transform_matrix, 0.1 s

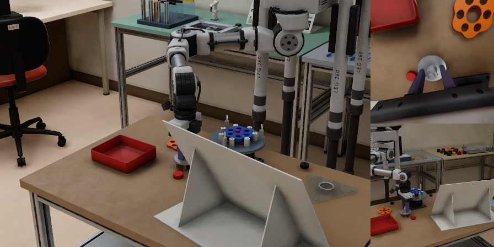R 750 -86 825, 0 0 -100, -100 0 0, 37. Base. Camera 2000 778 1591, -75 -52 -40, -56 83 -1
matrix: 0.004 -1.000 0.002 0.750 -1.000 -0.004 0.000 -0.086 0.000 -0.002 -1.000 0.825; gripper: 0.037
base: 0.000 0.000 0.000

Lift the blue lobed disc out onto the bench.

matrix: 0.004 -1.000 0.003 0.749 -1.000 -0.004 0.001 -0.083 -0.001 -0.003 -1.000 0.859; gripper: 0.077
